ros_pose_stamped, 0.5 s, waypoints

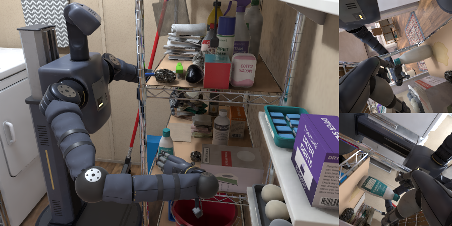R 460 -188 764, 0 97 -24, -100 0 0, 94, tips 15 -8 124, 21 101 125, 4 101 125, -13 102 122, -28 101 104. L 455 108 839, 54 -72 -44, 80 60 0, 72, tips 15 12 123, 15 -106 124, 6 -43 74, -10 -40 66, -22 -39 59. Camera 551 -1037 1347, -13 90 -41, 99 15 1
right_pose: {position: {x: 0.4598, y: -0.1877, z: 0.7638}, orientation: {x: -0.557, y: 0.557, z: 0.435, w: 0.436}}
right_gripper: {position: 0.0939}
right_thumb: {thumb_x: 0.0146, thumb_y: -0.0077, thumb_z: 0.1243}
right_index: {index_x: 0.0209, index_y: 0.1013, index_z: 0.1255}
right_middle: {middle_x: 0.0041, middle_y: 0.1010, middle_z: 0.1253}
right_ring: {ring_x: -0.0127, ring_y: 0.1015, ring_z: 0.1219}
right_little: {little_x: -0.0276, little_y: 0.1006, little_z: 0.1043}
left_pose: {position: {x: 0.4546, y: 0.1081, z: 0.8389}, orientation: {x: 0.379, y: 0.758, z: -0.238, w: 0.474}}
left_gripper: {position: 0.0721}
left_thumb: {thumb_x: 0.0148, thumb_y: 0.0125, thumb_z: 0.1229}
left_index: {index_x: 0.0155, index_y: -0.1060, index_z: 0.1236}
left_middle: {middle_x: 0.0059, middle_y: -0.0433, middle_z: 0.0742}
left_ring: {ring_x: -0.0100, ring_y: -0.0399, ring_z: 0.0660}
left_little: {little_x: -0.0216, little_y: -0.0394, little_z: 0.0594}

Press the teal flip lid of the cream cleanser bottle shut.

finished: true
